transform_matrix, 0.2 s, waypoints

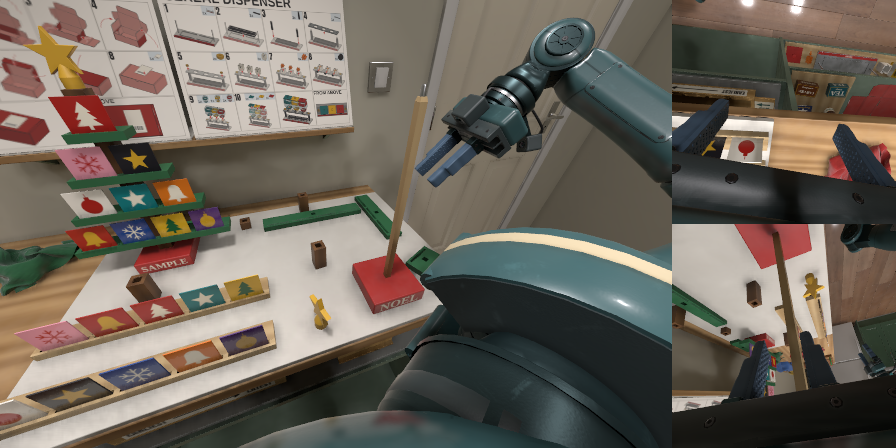R 240 -422 286, 37 54 -76, -83 55 -2, 34. L 341 314 145, 25 -1 -97, 49 86 12, 110. Base. Head -44 36. Camera 92 -61 440, 58 -56 -59, -69 -72 0
right matrix: -0.405 -0.834 0.374 0.240 -0.638 0.551 0.538 -0.422 -0.655 -0.020 -0.755 0.286; gripper: 0.034
left matrix: -0.835 0.489 0.253 0.341 0.503 0.864 -0.010 0.314 -0.223 0.119 -0.967 0.145; gripper: 0.110
base: 0.000 0.000 0.000
head: -0.765 0.630

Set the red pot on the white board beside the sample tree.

right matrix: -0.326 -0.879 0.348 0.238 -0.610 0.477 0.633 -0.421 -0.722 -0.006 -0.692 0.235
left matrix: -0.835 0.489 0.253 0.342 0.503 0.864 -0.009 0.314 -0.223 0.120 -0.967 0.145
